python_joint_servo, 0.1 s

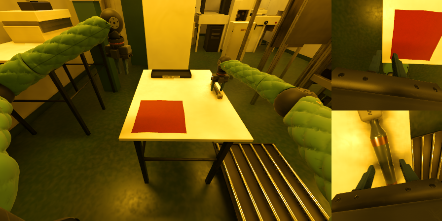R joints 83 18 -83 42 -98 88 -165, 1074 -201 22, 0 0 -100, 16 -99 0, 62. L joints 85 59 -64 108 94 -111 50, 721 355 271, 0 0 -100, 0 -100 0, 27. Torso joints 509. Base. Camera 148 19 538, 75 15 -65, 19 -98 0
right.servo_j([1.453, 0.313, -1.452, 0.738, -1.709, 1.531, -2.884])
right.gripper.move(0.062)
left.servo_j([1.480, 1.021, -1.122, 1.893, 1.640, -1.933, 0.872])
left.gripper.move(0.027)
torso.move(0.509)
base.move(0.000, 0.000, 0.000)

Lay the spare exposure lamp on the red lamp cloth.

right.servo_j([1.453, 0.312, -1.453, 0.738, -1.709, 1.533, -2.883])
right.gripper.move(0.022)
left.servo_j([1.480, 1.022, -1.122, 1.894, 1.640, -1.933, 0.873])
